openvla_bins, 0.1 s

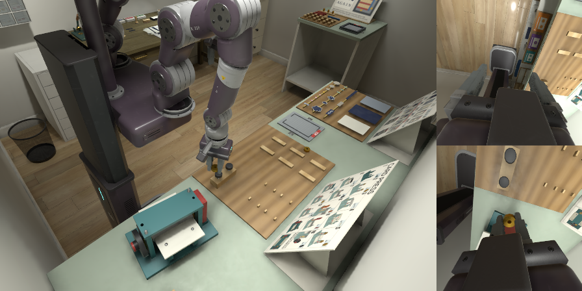R -10 74 893, -4 71 70, 95 23 -18, 25. L 5 -341 1130, -5 72 69, 70 52 -49, 94. Base. Camera 1679, 5 -72 -69

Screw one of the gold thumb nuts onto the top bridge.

115 133 114 129 124 124 44 128 128 128 128 128 128 255 128 128 128
